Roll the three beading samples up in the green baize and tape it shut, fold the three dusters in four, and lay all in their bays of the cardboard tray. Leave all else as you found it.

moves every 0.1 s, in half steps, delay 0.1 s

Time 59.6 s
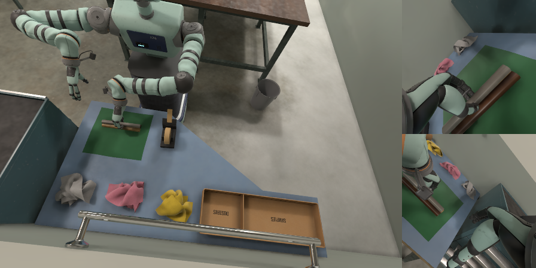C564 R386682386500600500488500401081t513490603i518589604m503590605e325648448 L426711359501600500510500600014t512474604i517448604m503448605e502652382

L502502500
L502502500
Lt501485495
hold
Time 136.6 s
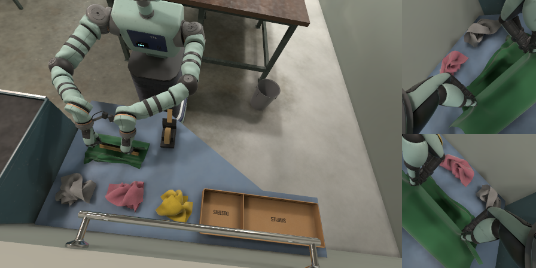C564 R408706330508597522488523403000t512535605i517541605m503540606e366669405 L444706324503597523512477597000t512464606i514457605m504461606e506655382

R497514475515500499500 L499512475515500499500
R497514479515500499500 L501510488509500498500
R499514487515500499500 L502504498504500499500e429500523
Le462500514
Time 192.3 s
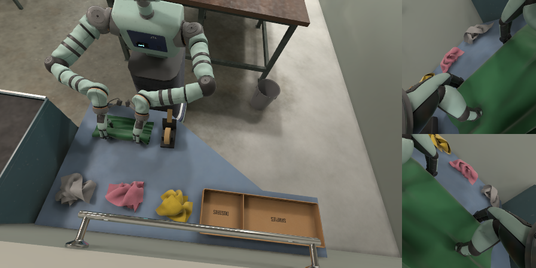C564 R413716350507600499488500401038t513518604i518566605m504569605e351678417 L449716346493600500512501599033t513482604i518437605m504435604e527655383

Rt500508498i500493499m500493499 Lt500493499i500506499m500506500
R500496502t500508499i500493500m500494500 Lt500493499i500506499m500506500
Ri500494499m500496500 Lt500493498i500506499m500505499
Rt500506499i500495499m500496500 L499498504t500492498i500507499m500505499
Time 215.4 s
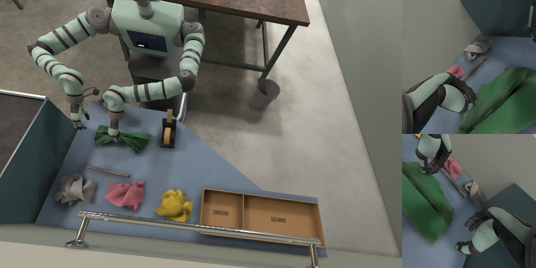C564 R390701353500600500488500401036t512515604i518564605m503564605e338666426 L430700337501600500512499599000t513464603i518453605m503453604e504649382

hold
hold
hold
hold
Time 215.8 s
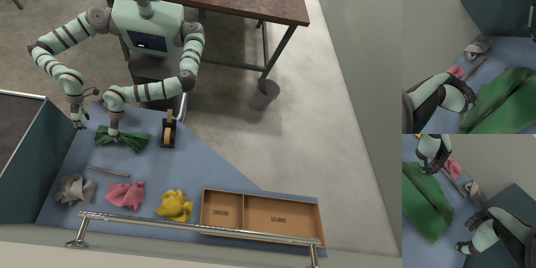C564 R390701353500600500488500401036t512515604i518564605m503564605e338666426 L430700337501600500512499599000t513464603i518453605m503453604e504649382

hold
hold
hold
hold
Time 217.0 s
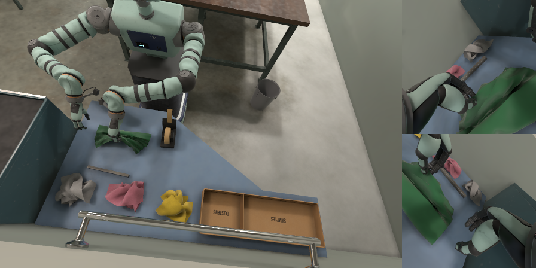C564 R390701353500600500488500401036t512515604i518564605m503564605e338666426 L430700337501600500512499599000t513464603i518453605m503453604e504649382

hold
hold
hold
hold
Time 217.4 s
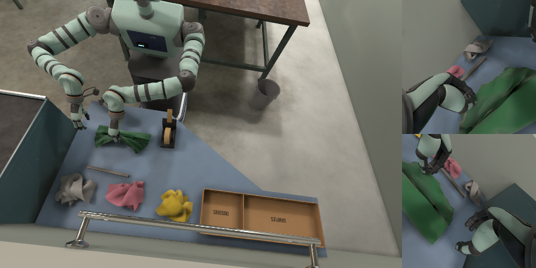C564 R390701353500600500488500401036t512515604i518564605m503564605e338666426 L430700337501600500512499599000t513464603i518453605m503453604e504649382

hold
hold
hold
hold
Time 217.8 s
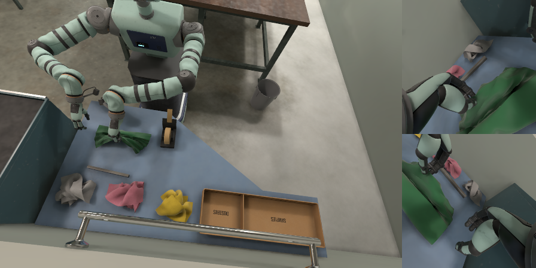C564 R390701353500600500488500401036t512515604i518564605m503564605e338666426 L430700337501600500512499599000t513464603i518453605m503453604e504649382

hold
hold
hold
hold
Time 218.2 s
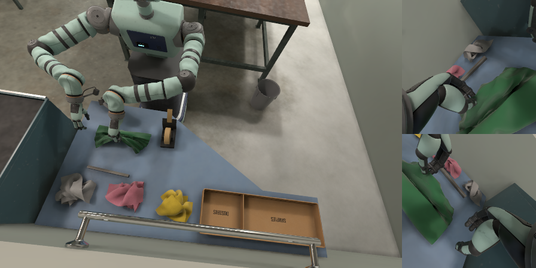C564 R390701353500600500488500401036t512515604i518564605m503564605e338666426 L430700337501600500512499599000t513464603i518453605m503453604e504649382

hold
hold
L503490505
L502484509
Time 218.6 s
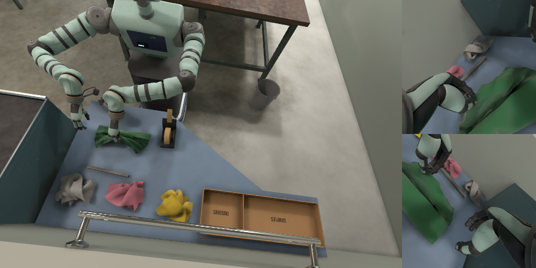C564 R390701353500600500488500401036t512515604i518564605m503564605e338666426 L430700337501600500512499599000t513464603i518453605m503453604e504649382

L504478511
L504472511
L504470511
L504472511
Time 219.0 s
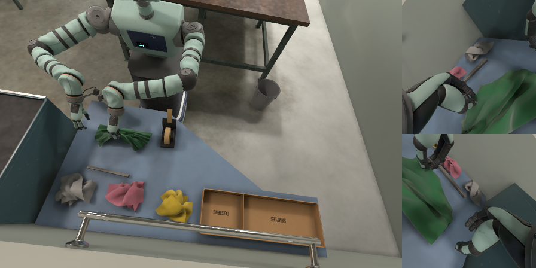C564 R390700353500600500488500401036t512515604i518564605m503564605e338666426 L430696339501600500512500599000t513464603i518453605m503453604e505647382

L504470511
L502470511
L502470509
L504470509
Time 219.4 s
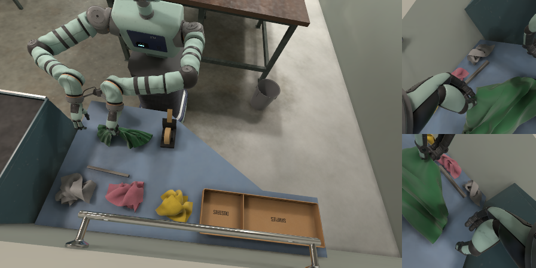C564 R390701353500600500488500401036t512515604i518564605m503564605e338666426 L430690340501600500512500599000t513464603i518453605m503453604e506643382

L502470509
L502472509
L503476507
L503482505
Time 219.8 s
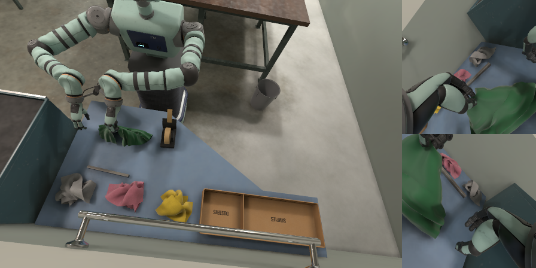C564 R390701353500600500488500401036t512515604i518564605m503564605e338666426 L430684342501600500512500599000t513464603i518453605m503453604e507640383

L503490503
hold
L502496502
hold
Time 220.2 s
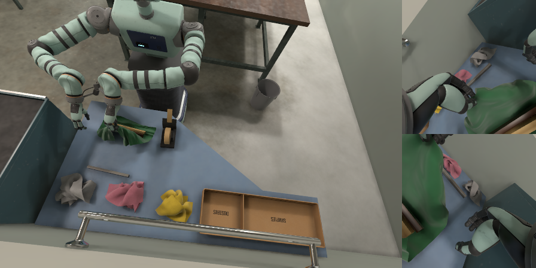C564 R390701353500600500488500401036t512515604i518564605m503564605e338666426 L431683342501600500512499599000t513464603i518453605m503453604e507638383

hold
hold
hold
hold
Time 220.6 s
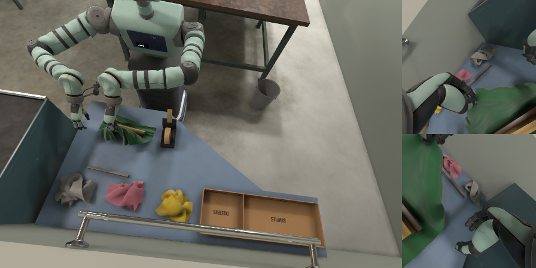C564 R390701353500600500488500401036t512515604i518564605m503564605e338666426 L430683342501600500512499599000t513464603i518453605m503453604e507638383

hold
hold
hold
hold
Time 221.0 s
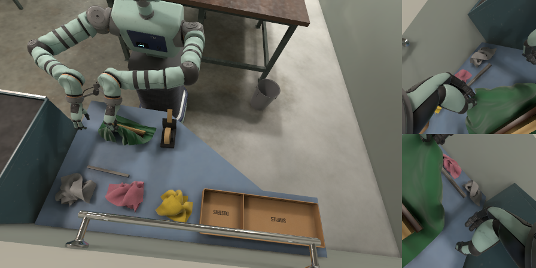C564 R390701353500600500488500401036t512515604i518564605m503564605e338666426 L430683342501600500512499599000t513464603i518453605m503453604e507638383

hold
hold
hold
hold
hold
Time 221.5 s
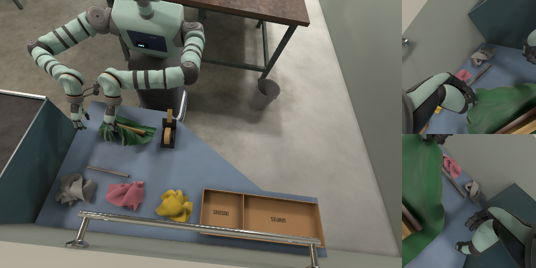C564 R390701353500600500488500401036t512515604i518564605m503564605e338666426 L430683342501600500512499599000t513464603i518453605m503453604e507638383

hold
hold
hold
hold
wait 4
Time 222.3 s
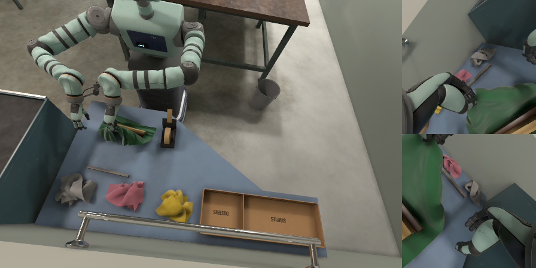C564 R390701353500600500488500401036t512515604i518564605m503564605e338666426 L430683342501600500512499599000t513464603i518453605m503453604e507638383

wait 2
L502504500
L502514500
L502524500
L502528500
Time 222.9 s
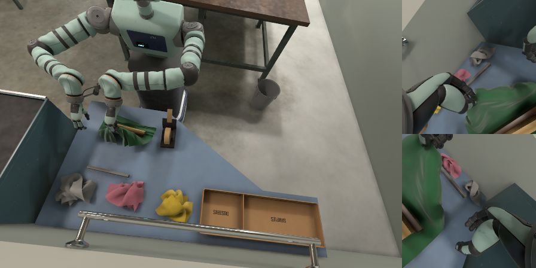C564 R390701353500600500488500401036t512515604i518564605m503564605e338666426 L430686342501600500512499599000t513464603i518453605m503453604e507640383

L503530497
L503530497
L501528494
L500530492e494518501
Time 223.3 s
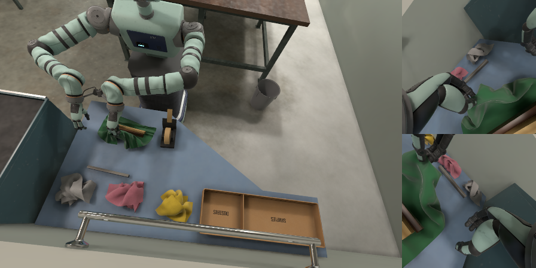C564 R390701353500600500488500401036t512515604i518564605m503564605e338666426 L430693341501600501512499599000t513464603i518453605m503453604e506644382

L501528488
L501526486
L502524484
L500520482
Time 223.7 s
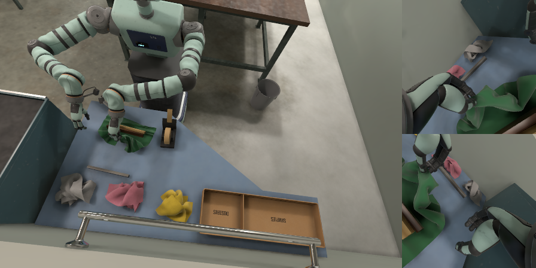C564 R390701353500600500488500401036t512515604i518564605m503564605e338666427 L430700337501600501512499599000t513464603i518453605m503453604e505648382

L499518477
L499516475
L500510482
L501506488
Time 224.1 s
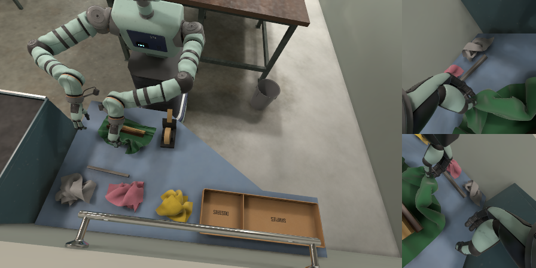C564 R390701353500600500488500401036t512515604i518564605m503564605e338666426 L429705332501600501512499599000t513464603i518453605m503453604e502652383

L501502494
hold
hold
hold
L501504496
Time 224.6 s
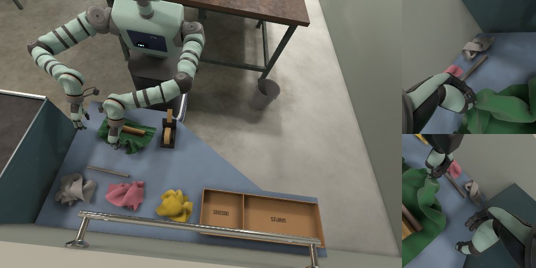C564 R390700353500600500488500401036t512515604i518564605m503564605e338666426 L429706330501600500512499599000t513464603i518453605m503453604e501653383

L502512492
L502514492
L502512492
L501506494t501495498i499505498m500501500
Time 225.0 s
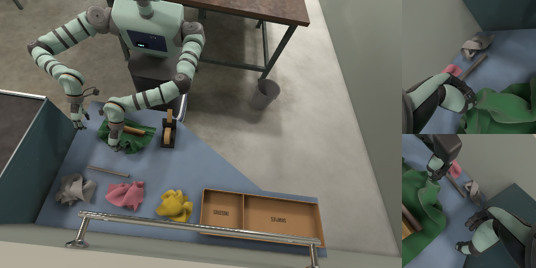C564 R390701353500600500488500401036t512515604i518564605m503564605e338666426 L429709328501600501512499599000t513464603i518453605m503453604e500655383

L500500498t500503501i500499500m500497501
Lt500509502i500496501m500495502
L502498502t500510502i500495501m500495501
Lt500507501
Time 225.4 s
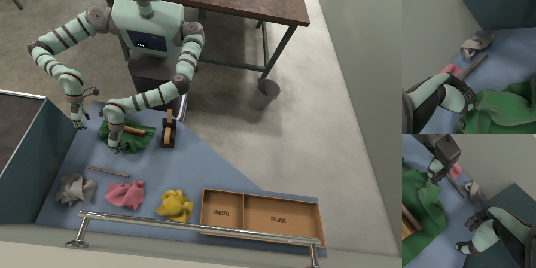C564 R390700353500600500488500401036t512515604i518564605m503564605e338666426 L429710327501600500512499599006t513469604i518450605m503450605e499656383

hold
hold
Lt500502500i500498500m500498500
L504496501t500503500i500497500m500497500
hold
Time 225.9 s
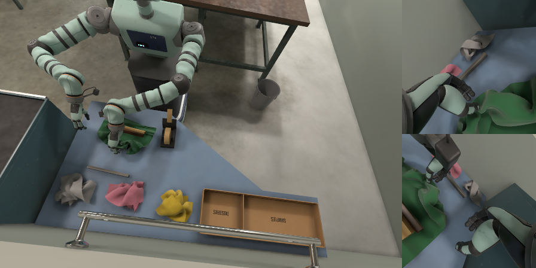C564 R390701353500600500488500401036t512515604i518564605m503564605e338666426 L429710327501600500512499599015t513474605i518447606m503447605e499656383

L502498502
L502498502t500502500i500498500m500498500
L504494501498500502500t500503500i500497500m500497500
L506490499496500501500t500502500i500498500m500498500
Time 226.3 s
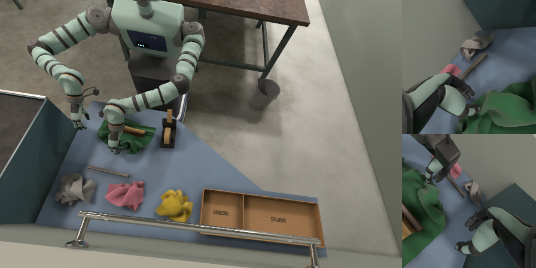C564 R390701353500600500488500401036t512515604i518564605m503564605e338666426 L429710327501600500512500599020t513477604i518444606m503444605e499656383

L513482499492500500500t500505500i500496500m500496500
L517474498489500502500t500502500i500498500m500498500
L521472497491500502500t500504500i500497500m500497500
L521472497492500500500i500498500
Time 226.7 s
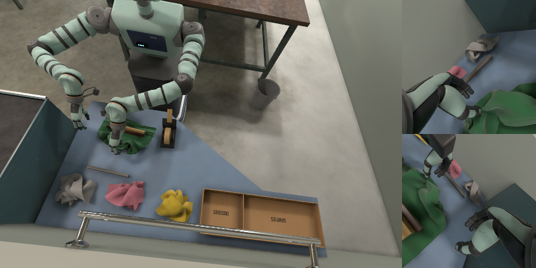C564 R390701353500600500488500401036t512515604i518564605m503564605e338666426 L431706326500600494512506599027t513480604i518440606m503440605e502654383

L523474497492500500500
L528476496491500502500
L523482497494500501500
L516488500496500501500
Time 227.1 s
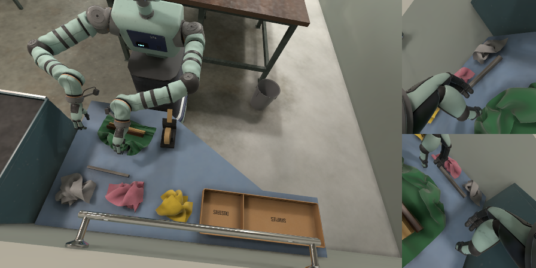C564 R390701353500600500488500401036t512515604i518564605m503564605e338666427 L436701324499599487512513598031t513483604i518439606m503439605e508652382

L510492500
hold
L502496502
hold
Lt500499500i500501500m500501500
L504504499498500500500
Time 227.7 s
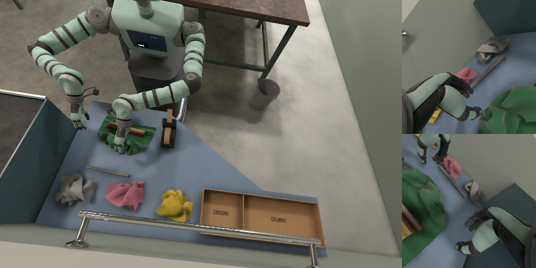C564 R390701353500600500488500401036t512515604i518564605m503564605e338666427 L438701324498599486512514598031t513483604i518439606m503439605e511651382

L508512493496500499500t500497500i500503500m500503500
L508520490494500501500t500496500m500501500
L509526488491500502500t501492499i500506499m500502500e500516500
L508528490491500502500t500497500i500503500m500503500
